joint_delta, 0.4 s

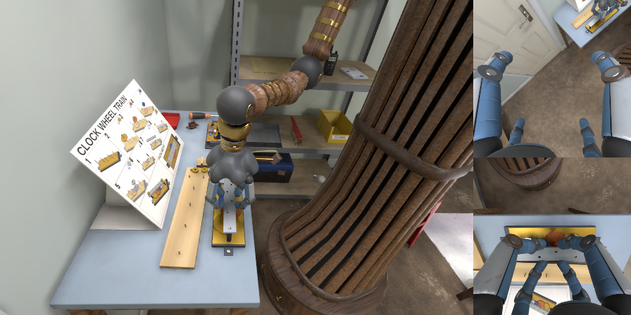R joints 2 12 -37 91 7 -100 9, 549 19 72, 0 0 -100, 90 44 0, 42, tips 0 -31 178, 30 -1 178, -2 31 177, -31 3 178. L joints 101 50 -46 132 84 -115 87, 427 566 582, 49 -16 -86, -27 -96 2, 195, tips 0 110 179, 110 0 179, 0 -110 179, -110 0 179. Torso joints 575. Camera 720 447 575, -31 -73 -61, -94 35 6

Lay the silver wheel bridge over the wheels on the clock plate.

R500498500492499509497485t499511495i487510494m511487494r516489492
